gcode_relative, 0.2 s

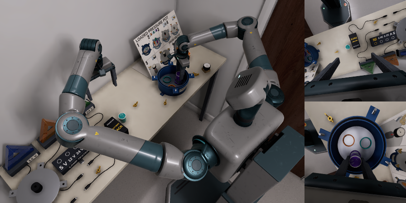R 608 -243 76, 0 0 -100, 94 -33 0, 43. L 613 284 323, 0 0 -100, 0 100 0, 128. Base. Camera -99 546 1189, 47 -37 -80, -63 -78 -1

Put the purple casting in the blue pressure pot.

T1 G91 G1 X0.0 Y-0.5 Z-13.3 A0.0 B0.0 C0.0 S33.6
